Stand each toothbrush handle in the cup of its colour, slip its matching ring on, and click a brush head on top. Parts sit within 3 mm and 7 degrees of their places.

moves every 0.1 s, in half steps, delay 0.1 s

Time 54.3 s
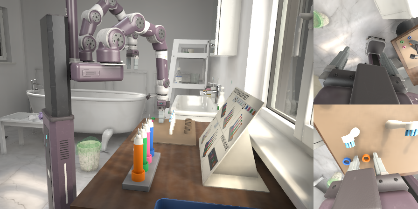C511 R511589590500600500485500401023e499465577 L459515674501600500556500417094e423413635

hold
hold
R498498499500500500496
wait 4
R502500496
hold
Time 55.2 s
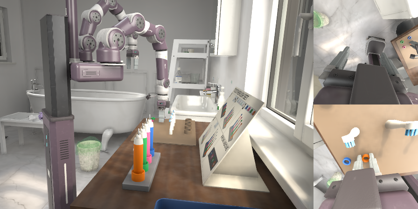C511 R512589590500600500485500401023e499465577 L459515674501600500556500417094e423413635

hold
hold
R497480492
R497460483
R496450458
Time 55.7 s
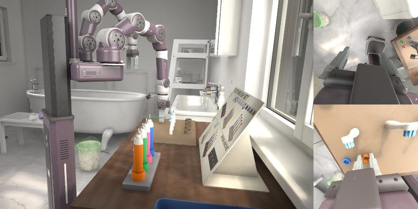C511 R512586590500600500485500401023e499460576 L459515674500600500556500417094e423413635

R492450432
R490452413
R489456402e509450434
R487458397499500502500e498458420 Le504500502
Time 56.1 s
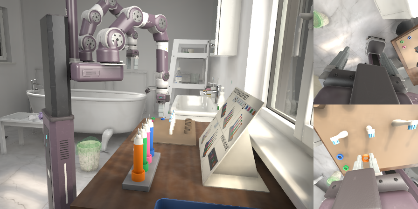C511 R510576574501600500485500401023e501449565 L459515674501600500556500417094e423413635

R486458398e486462412 Le505498504
R488458399e478462406 Le505498504
R487460397e468466403 Le501500503
R488460399e461464404
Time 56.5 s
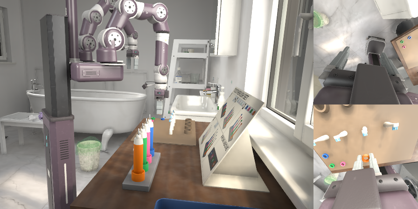C511 R507566549501600500486500401023e497440545 L459515674500600500556500417094e424412635

R487460401e463464410
R488458399e465464415
R486458398e465464419
R489460397e466466422 Le503500504
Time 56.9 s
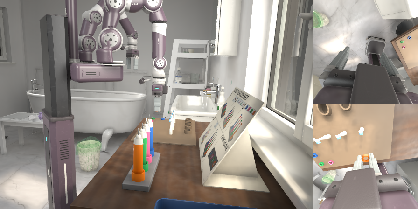C511 R504559530500600500485500401023e491432527 L459515674501600500556500417094e424412635

R489460397500500500500e464468426 Le500502500
R488460395e464468430 Le499504497
R486460394
R485464396
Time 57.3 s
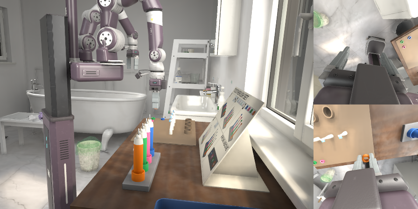C511 R502550508501600501485501401023e483425512 L459515674500600500556500417094e424413635

R487464392
R486466394
R487468392499500502500
R487470392
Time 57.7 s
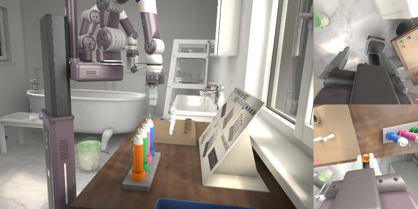C511 R498543486501600501485501401023e476422501 L459515674500600500556500417094e424413635

R487474392
R489476388
R489480388
R489484388
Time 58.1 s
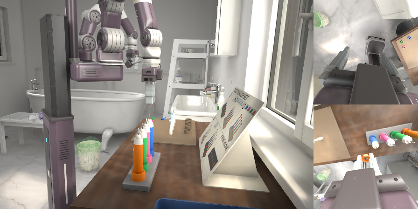C511 R495537460500600501486501401023e472423491 L459515674501600500556500417094e424412635

R489488388
R489492388
R488498390
R489508388
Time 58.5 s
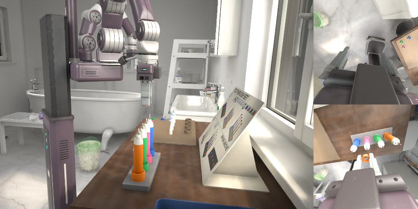C511 R493535439500600501486501401023e471428478 L459515674501600500556500417094e424412635

R490516391
R492524405
R494530424
R495534454
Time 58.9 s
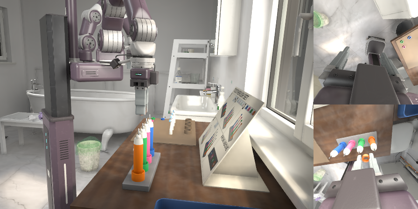C511 R491539418500600501486501401023e471440466 L459515673500600501556500417094e424412635

R497532479
R499518493
hold
hold
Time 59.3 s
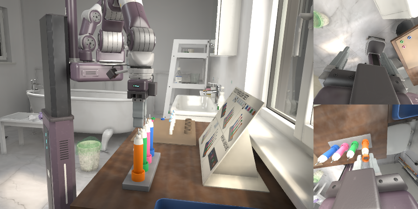C511 R490545413500600500485500401023e471444463 L459515674501600501556500417094e424412635

hold
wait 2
R498498504
R497498505
hold
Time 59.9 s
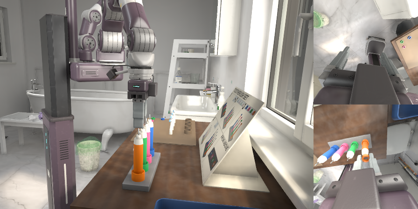C511 R491545413500600500485500401023e471444463 L459515673500600501556500417094e424412635

hold
hold
R496512503
R496526505
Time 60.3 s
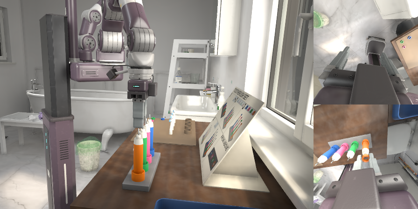C511 R490547414500600500485500401023e471445463 L459515674500600501556500417094e424412635

R496528503
R496524503
R496522503
R497518501
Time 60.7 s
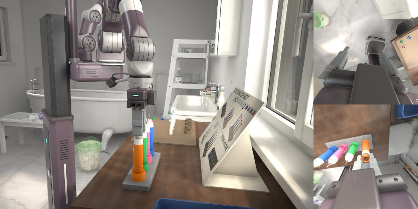C511 R490552414500600500485500401023e472449462 L459515673500600501556500417094e424412635

R497508501
hold
hold
R499498502500500500520
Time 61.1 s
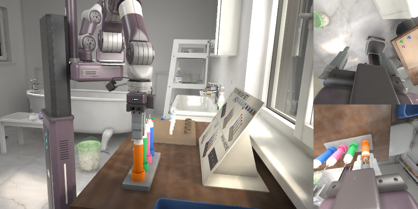C511 R490554414500600500485500401023e472449461 L459515674500600501556500417094e424412635

hold
hold
hold
R497486501
